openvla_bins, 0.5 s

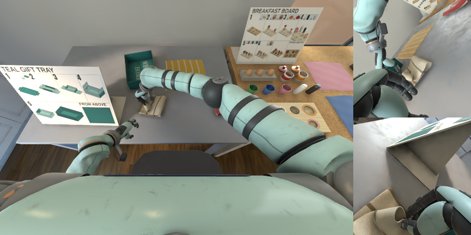R -174 -87 662, 17 45 88, -98 -5 21, 0, tips 14 35 103, 17 48 105, 3 45 104. L -203 65 562, 6 27 96, -34 91 -24, 36, tips 13 -15 104, 18 -64 105, 3 -64 105. Base. Head 0 60. Camera 1403, 0 -43 -90

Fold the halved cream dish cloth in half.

125 133 129 130 126 131 0 128 128 128 128 128 128 128 128 128 128 128 128 128 128 128 114 128 128 128 128 128 128 128 128 128 128 128 128 128 128
